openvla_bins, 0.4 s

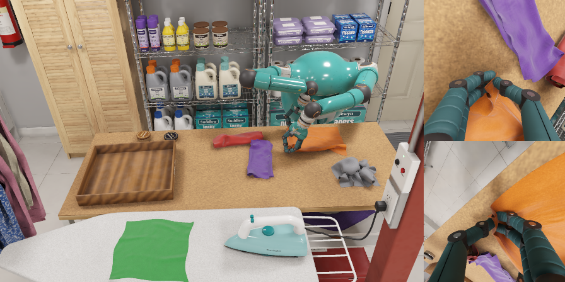R 403 -75 1910, -29 76 58, 78 54 -32, 0, tips 0 -5 142, 12 9 145, -12 7 144. L 356 36 1763, -36 74 57, -65 -64 41, 0, tips 0 4 142, 12 -6 144, -12 -7 145. Base. Camera 1102, -5 -81 -58

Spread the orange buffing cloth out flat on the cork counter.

130 128 128 128 128 128 0 128 128 128 128 128 128 128 128 128 129 128 128 128 129 127 0 128 128 128 128 128 128 128 128 128 128 128 128
